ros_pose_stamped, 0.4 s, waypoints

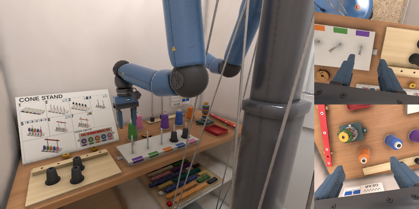R 502 -307 257, 0 0 -100, 0 100 0, 94. L 304 259 167, -6 -1 -100, 5 100 -1, 48. Base. Camera -324 498 424, 82 -51 -25, -52 -85 0
right_pose: {position: {x: 0.5021, y: -0.3071, z: 0.2569}, orientation: {x: 0.000, y: 1.000, z: 0.000, w: 0.000}}
right_gripper: {position: 0.0940}
left_pose: {position: {x: 0.3045, y: 0.2586, z: 0.1669}, orientation: {x: -0.025, y: -0.999, z: 0.004, w: 0.027}}
left_gripper: {position: 0.0484}
base: {forward: 0.0000, left: 0.0000, turn_left: 0.000}

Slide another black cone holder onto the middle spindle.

right_pose: {position: {x: 0.5024, y: -0.3071, z: 0.2567}, orientation: {x: 0.000, y: 1.000, z: 0.000, w: 0.000}}
left_pose: {position: {x: 0.2828, y: 0.4039, z: 0.1419}, orientation: {x: -0.010, y: -1.000, z: 0.001, w: 0.016}}
base: {forward: 0.0000, left: 0.0001, turn_left: 0.000}
